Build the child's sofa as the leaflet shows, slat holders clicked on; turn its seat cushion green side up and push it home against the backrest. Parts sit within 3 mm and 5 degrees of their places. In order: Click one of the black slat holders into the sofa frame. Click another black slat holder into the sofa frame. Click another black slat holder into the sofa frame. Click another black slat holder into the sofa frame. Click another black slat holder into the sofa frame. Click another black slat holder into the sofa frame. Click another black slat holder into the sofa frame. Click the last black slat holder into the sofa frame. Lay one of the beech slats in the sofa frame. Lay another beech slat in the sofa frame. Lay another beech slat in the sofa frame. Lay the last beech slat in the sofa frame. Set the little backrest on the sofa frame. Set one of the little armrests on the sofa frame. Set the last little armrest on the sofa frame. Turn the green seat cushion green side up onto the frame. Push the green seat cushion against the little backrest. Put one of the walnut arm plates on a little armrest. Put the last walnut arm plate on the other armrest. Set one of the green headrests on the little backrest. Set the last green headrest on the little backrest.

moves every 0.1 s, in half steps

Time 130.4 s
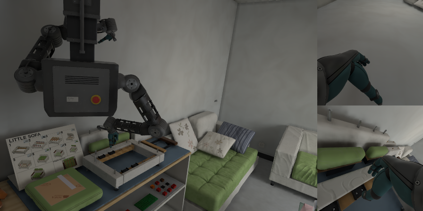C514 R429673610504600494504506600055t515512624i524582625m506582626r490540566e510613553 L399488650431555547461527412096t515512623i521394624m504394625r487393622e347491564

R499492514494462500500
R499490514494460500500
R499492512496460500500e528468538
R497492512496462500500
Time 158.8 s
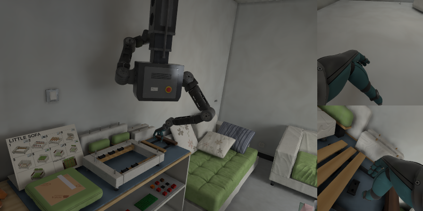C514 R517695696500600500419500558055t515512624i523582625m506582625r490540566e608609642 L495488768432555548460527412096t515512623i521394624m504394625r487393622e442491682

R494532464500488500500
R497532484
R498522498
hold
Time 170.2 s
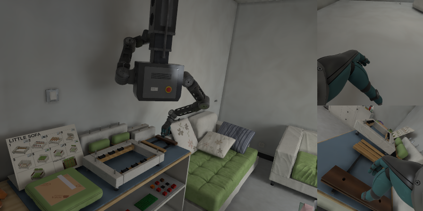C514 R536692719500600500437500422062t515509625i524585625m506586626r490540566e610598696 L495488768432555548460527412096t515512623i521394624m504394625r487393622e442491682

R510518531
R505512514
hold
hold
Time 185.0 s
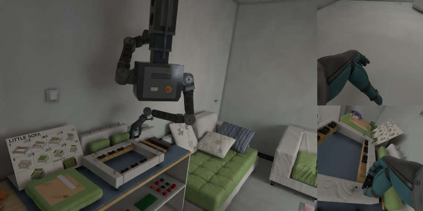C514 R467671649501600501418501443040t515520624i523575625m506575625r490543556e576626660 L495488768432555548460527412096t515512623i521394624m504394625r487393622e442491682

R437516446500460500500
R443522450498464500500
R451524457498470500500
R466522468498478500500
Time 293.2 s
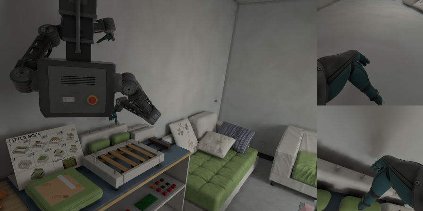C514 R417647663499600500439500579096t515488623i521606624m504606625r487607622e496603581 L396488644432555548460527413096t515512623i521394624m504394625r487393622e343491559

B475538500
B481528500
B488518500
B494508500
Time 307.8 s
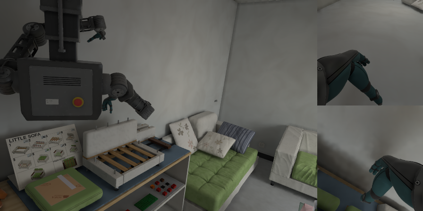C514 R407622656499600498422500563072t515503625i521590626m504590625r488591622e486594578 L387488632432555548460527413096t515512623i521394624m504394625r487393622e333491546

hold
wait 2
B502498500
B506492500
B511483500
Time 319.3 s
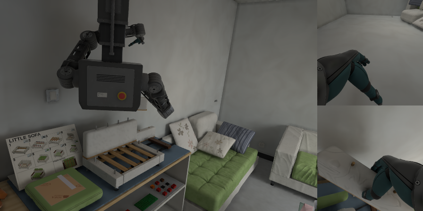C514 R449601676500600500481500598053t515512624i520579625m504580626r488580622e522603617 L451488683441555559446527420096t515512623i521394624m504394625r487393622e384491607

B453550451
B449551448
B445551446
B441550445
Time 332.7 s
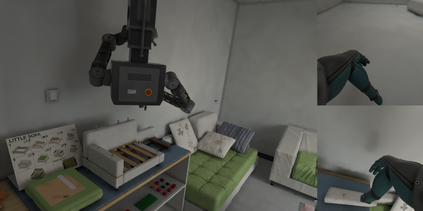C514 R475629722498600500444499583072t515503624i521590625m504590625r487591622e569600661 L467488727433555550457527414096t515512623i521394624m504394625r487393622e411491643

B508489509
B504493505
hold
hold
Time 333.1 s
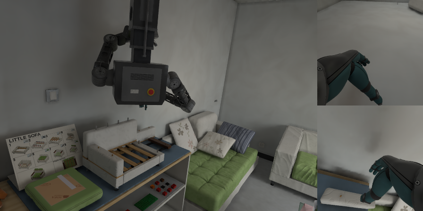C514 R476629725498600500442499582072t515503624i521590625m504590625r487591622e570600666 L467488730432555549459527413096t515512623i521394624m504394625r487393622e412491645

hold
hold
hold
hold
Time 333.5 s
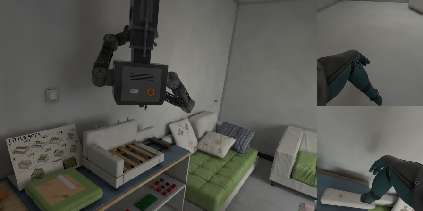C514 R476629725498600500442499582072t515503624i521590625m504590625r487591622e570600665 L467488730432555549459527413096t515512623i521394624m504394625r487393622e412491645

R502516502500498500500
R506534502500494500500
R510564505500488500500
R512588507500486500500
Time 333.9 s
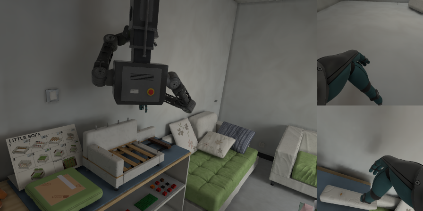C514 R476635726498600500439499579072t515503624i521590625m504590625r487591622e572601664 L467488730432555549459527413096t515512623i521394624m504394625r487393622e412491645

R515606509500484498500
R515610509500482498500
R517612509500480500500
R515610509502482500500
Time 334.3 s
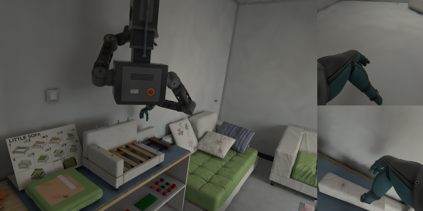C514 R480660728500600499428500570072t515503624i521590625m504590625r487591622e572603660 L467488730432555549459527413096t515512623i521394624m504394625r487393622e412491645

R513604509502484500500
R510592507500486500500
R508568505500492500500
R504544502
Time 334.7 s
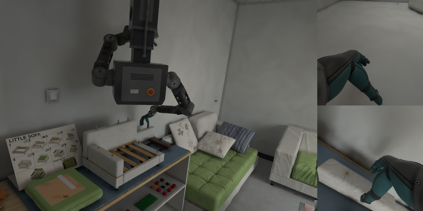C514 R482676729500600500423500564072t515503624i521590625m504590625r487591622e569605660 L467488730432555549459527413096t515512623i521394624m504394625r487393622e412491645

R500520500
hold
hold
R502500500
R502500500500498500500
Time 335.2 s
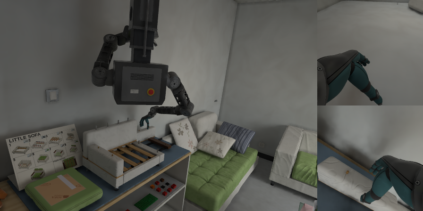C514 R482678729500600500423500564072t515503624i521590625m504590625r487591622e568606659 L467488730432555549459527413096t515512623i521394624m504394625r487393622e412491645

hold
hold
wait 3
R498500498
hold
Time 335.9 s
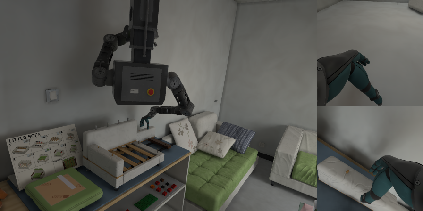C514 R482678729500600500423500563072t515503624i521590625m504590625r487591622e569606660 L467488730432555549459527413096t515512623i521394624m504394625r487393622e412491645

hold
hold
R500514500
R500532500500502500500
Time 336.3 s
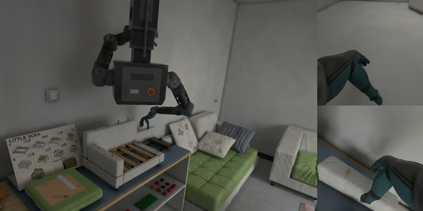C514 R482679729500600500423500563072t515503624i521590625m504590625r487591622e568606659 L467488730432555549459527413096t515512623i521394624m504394625r487393622e412491645

R500550498
R500558500
R500550500
R500534500
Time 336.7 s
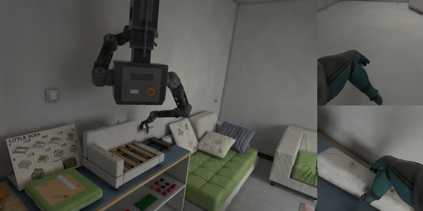C514 R482690729500600500423500564072t515503624i521590625m504590625r487591622e564609659 L467488730432555549459527413096t515512623i521394624m504394625r487393622e412491645

R500516500
hold
hold
Rt500506500i500493500m500494500r500494500
Rt500512500i500487500m500488500r500488500
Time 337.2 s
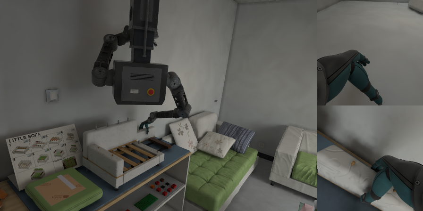C514 R482691729500600500423500564071t515504624i521589625m504589625r487590622e563610659 L467488730432555549459527413096t515512623i521394624m504394625r487393622e412491645

Rt500512500i500487500m500488500r500488500
Rt500504500i500498500m500499500r500494500
Rt501516498i499493499m500498499
Rt502533494i499484498m500494499r500496499
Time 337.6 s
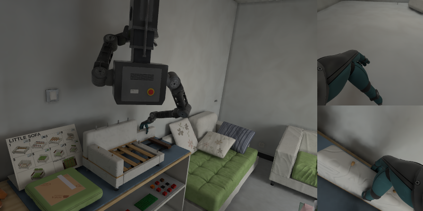C514 R482691729500600500423500564056t515511625i521581625m504582625r487581622e563610659 L467488730432555549459527413096t515512623i521394624m504394625r487393622e412491645

Rt503541489i499477496m501489498r501494499
Rt503539489r501493499
Rt503540487i500474494m501485497
Rt503538489i500475495m500486497
Rt502534491i499477496m500487498r500494499
Rt502530493i499481497m500489498r500495499
R502494500t501523496i499485498m500492499r500496500
R502484498t501519497i500488499m500493499
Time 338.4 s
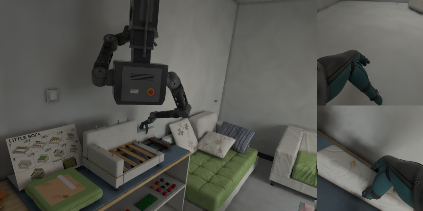C514 R482691729500600500423500564052t515514625i521581625m504581625r487581622e564609659 L467488730432555549459527413096t515512623i521394624m504394625r487393622e412491645

R506466498500506500500t500517497i500489499m500494499r500497500
R512448497500512500500t500516498i500490499
R524432494502520500500t500519497i500488499
R535426486500526500500t500525496i500485498m500492499r500496499
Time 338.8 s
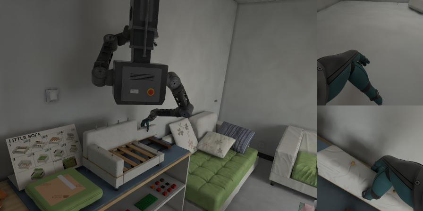C514 R484684728500600500427500568053t516512624i521580625m504581625r487581622e569608656 L467488730432555549459527413096t515512623i521394624m504394625r487393622e412491645

R543428481500534500500t501530494i500483498m500491499
R548438479500538500500i500483497
R552446477500540500500
R552452477500542500500t501529494
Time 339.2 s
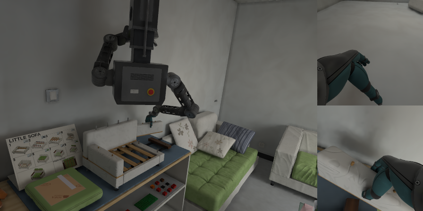C514 R494670724500600500448500585053t516513625i521580626m504580626r487580621e578606647 L467488730432555549459527413096t515512623i521394624m504394625r487393622e412491645

R552456477500542498500t500528494i499484497m501492498
R552458475500542498500t500527495i499485498e528488464
R552458477500540500500
R554458478500540500500t500526495i500486498m500493498
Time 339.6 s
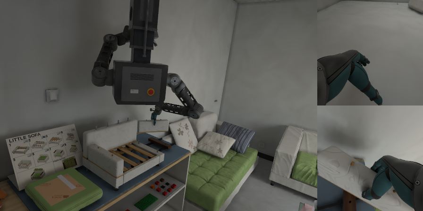C514 R505661719500600501475499597053t515512625i521580626m504580625r487580621e584604639 L467488730432555549459527413096t515512623i521394624m504394625r487393622e412491645

R552458477498540498500
R552458475498542498500t500525496m500493499
R549460479500540500500
R543464481500534500500t500525495
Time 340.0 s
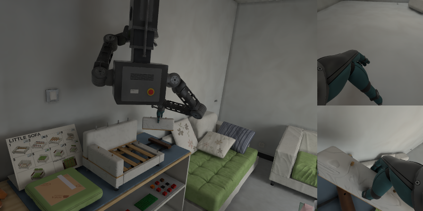C514 R515653714499600501503500600053t515512625i521580626m504580625r487580621e587602633 L467488730432555549459527413096t515512623i521394624m504394625r487393622e412491645

R533472484498526498500
R523480489498518498500
R514488495500512498500
Rt500526495
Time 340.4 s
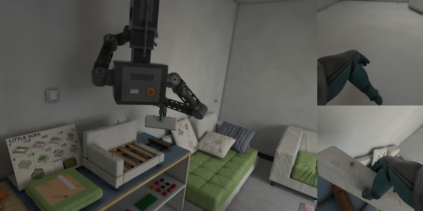C514 R520649712500600500517500599053t515512624i521580626m504580625r487580621e588601630 L467488730432555549459527413096t515512623i521394624m504394625r487393622e412491645

hold
hold
hold
B500501499
B497505495
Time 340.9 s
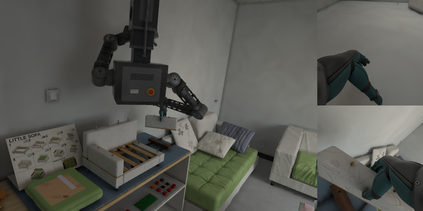C514 R521649712500600500518500598053t515513624i521580626m504580625r487580621e588601630 L467488730432555549459527413096t515512623i521394624m504394625r487393622e412491645

B491513486
B484523474
B477533463
R498498498 B470540454
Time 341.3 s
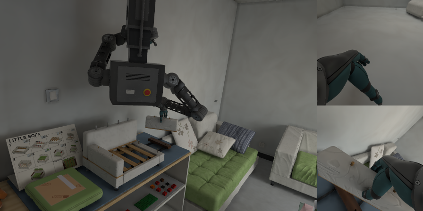C514 R522649701500600500524500597053t515513624i521580626m504580625r487580621e584601615 L470488723436555553453527416096t515512623i521394624m504394625r487393622e410491642

B463546446
B458550441
B454552437
B450550436
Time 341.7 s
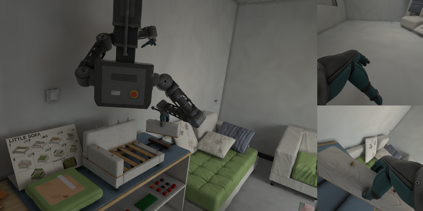C514 R523649671500600500539500592053t515513624i521580626m504580625r487580621e571601576 L475488701445555563441527424096t515512623i521394624m504394625r487393622e403491630

R500498500500500500500 B448547436
B448543438
B451538443
B455532449
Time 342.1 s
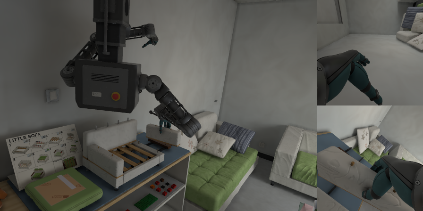C514 R523649635500600500555500584053t515513624i521580626m504580625r487580621e554601533 L481488673457555571428527436096t515512623i521394624m504394625r487393622e398491616

B462525458
B470517467
B480511478
B490505489
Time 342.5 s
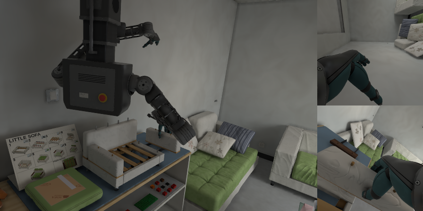C514 R522649613500600500563500578053t515513624i521580626m504580625r487580621e543601510 L484488655464555575422527443096t515512623i521394624m504394625r487393622e396491607

hold
hold
hold
hold
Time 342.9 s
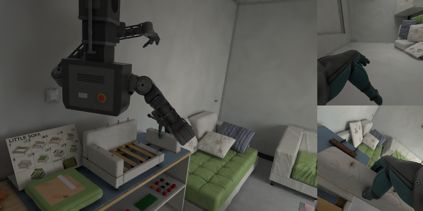C514 R522649613500600500563500578053t515513624i521580626m504580625r487581621e543601509 L485488655464555576422527444096t515512623i521394624m504394625r487393622e396491607

hold
hold
hold
R485498515
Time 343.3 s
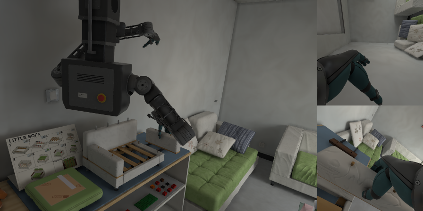C514 R522649613500600500563500578053t515513624i521580626m504580625r487581621e543601509 L484488655464555576422527444096t515512623i521394624m504394625r487393622e396491607

R466500530
R442500552
R430500563500498500500
R423502571
